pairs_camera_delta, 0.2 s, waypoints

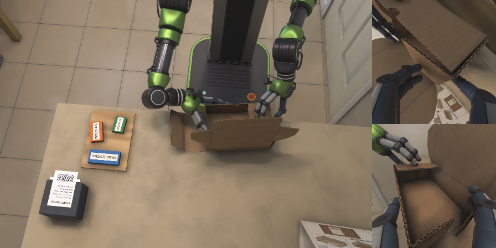R 113 -15 1219, 83 55 8, -44 74 -51, 126, tips 0 -75 146, 12 74 147, -12 74 146. L 276 -21 1204, -43 89 18, 73 23 64, 53, tips 0 39 145, 12 -32 147, -12 -29 146. Base. Camera 1193, -2 -37 -93

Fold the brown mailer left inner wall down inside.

R: position x=+1 y=+2 z=+11 rotation rx=+3.7 ry=+1.9 rz=-0.7 grip=-9 thumb thumb_x=+0 thumb_y=+5 thumb_z=+2 index index_x=+0 index_y=+0 index_z=+0 middle middle_x=+0 middle_y=-13 middle_z=+5 | L: position x=+1 y=+7 z=+11 rotation rx=+1.2 ry=+0.7 rz=+0.8 grip=-16 thumb thumb_x=+0 thumb_y=-10 thumb_z=-1 index index_x=+0 index_y=+5 index_z=-2 middle middle_x=+0 middle_y=+1 middle_z=-1 | base forward=+0 left=+0 turn_left=+0.0
